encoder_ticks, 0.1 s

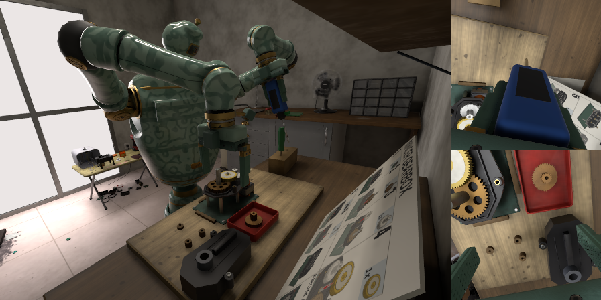R joints 129 21 -127 89 145 -81 154, 524 -132 180, 0 0 -100, 98 21 -1, 110. L joints 132 44 -93 119 142 -117 35, 433 180 321, 30 6 -95, 93 19 30, 42. Torso joints 312. Base. Camera 893 -402 390, -76 57 -31, 62 79 -6
3517,2287,598,3060,3698,1121,3795,110,3547,2546,987,3399,3667,720,2444,42,312,0,0,2048

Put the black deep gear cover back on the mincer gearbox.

3459,2310,631,2946,3692,1049,3738,110,3548,2545,987,3398,3668,719,2444,32,312,0,0,2048
